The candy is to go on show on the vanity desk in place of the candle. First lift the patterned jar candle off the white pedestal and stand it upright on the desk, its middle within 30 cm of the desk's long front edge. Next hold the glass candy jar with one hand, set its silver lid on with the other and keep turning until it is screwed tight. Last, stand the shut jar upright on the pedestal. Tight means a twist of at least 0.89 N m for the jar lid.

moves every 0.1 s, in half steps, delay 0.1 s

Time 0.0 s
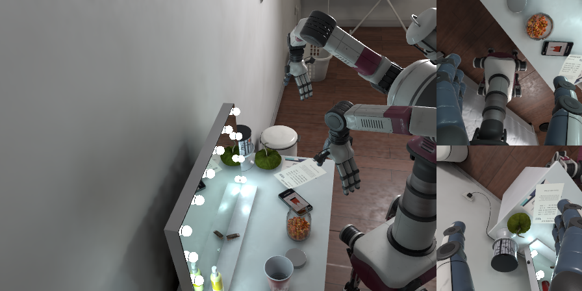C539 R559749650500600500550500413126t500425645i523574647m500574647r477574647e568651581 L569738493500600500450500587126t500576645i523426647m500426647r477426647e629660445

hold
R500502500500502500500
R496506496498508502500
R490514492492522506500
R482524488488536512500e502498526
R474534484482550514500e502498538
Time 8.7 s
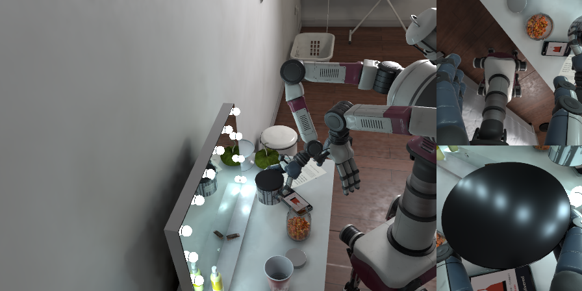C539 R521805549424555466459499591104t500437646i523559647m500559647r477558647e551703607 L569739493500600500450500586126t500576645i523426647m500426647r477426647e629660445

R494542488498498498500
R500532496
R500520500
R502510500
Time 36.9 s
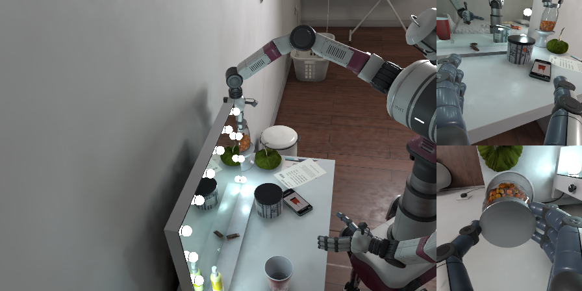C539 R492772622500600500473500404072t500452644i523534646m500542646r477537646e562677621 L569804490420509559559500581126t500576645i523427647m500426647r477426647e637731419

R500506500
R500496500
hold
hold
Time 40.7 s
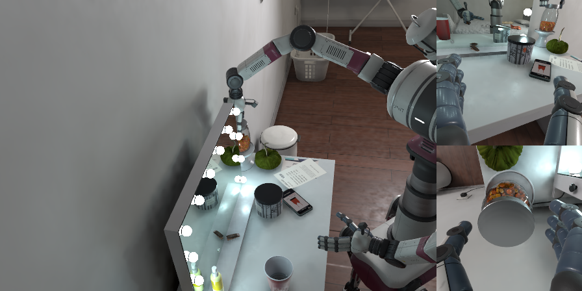C539 R492771622498600501473500404110t500435645i523563647m500563647r477563647e563675622 L569804490420509559559500581126t500576645i523427647m500426647r477426647e637731419

R512460494506500520500
R526452490508500528500
R542452488510500534500
R558458484510500536500
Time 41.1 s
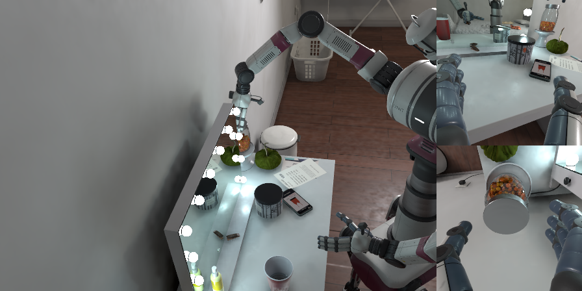C539 R496762621478597506473500404110t500435645i523563647m500563647r477563647e573659622 L569804490420508559559500581126t500576645i523427647m500426647r477426647e637731419

R570466482510500536500
R568476480510500532500
R562480482508500528500
R546486486506500522500
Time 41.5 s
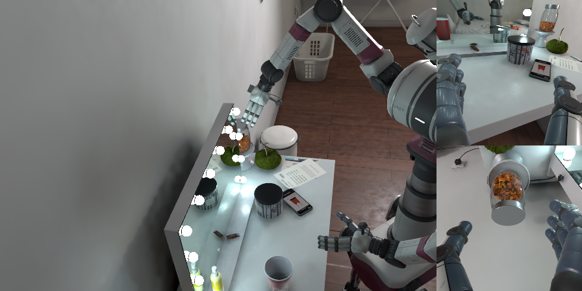C539 R510755617455588513473500404110t500435645i523563647m500563647r477563647e582640601 L569804490420508559559500581126t500576645i523427647m500426647r477426647e637731419

R530490490504500514500
R514496496502500508500
hold
R500500500
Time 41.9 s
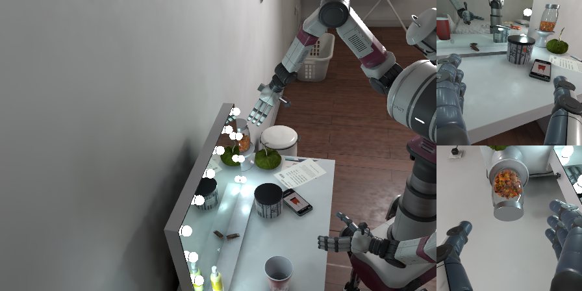C539 R514754616449585515473500404110t500435645i523563647m500563647r477563647e582638588 L569804490420509559559500581126t500576645i523427647m500426647r477426647e637731419

hold
hold
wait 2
R498502500
hold
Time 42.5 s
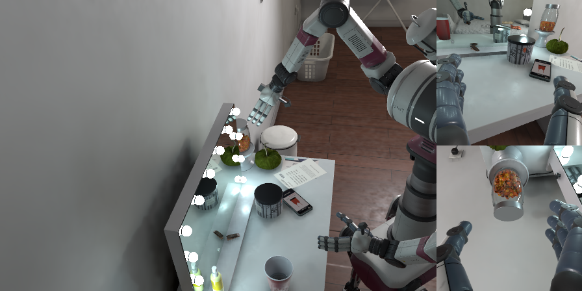C539 R514754616449585514473500404110t500435645i523563647m500563647r477563647e582638588 L569804490420509559559500581126t500576645i523427647m500426647r477426647e637731419

hold
hold
hold
hold
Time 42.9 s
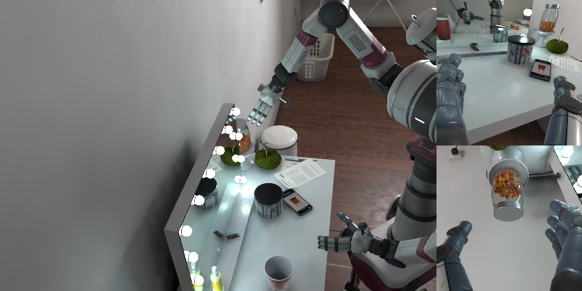C539 R513754616449585514473500404110t500435645i523563647m500563647r477563647e582638588 L569804490420509559559500581126t500576645i523427647m500426647r477426647e637731419

hold
hold
hold
hold
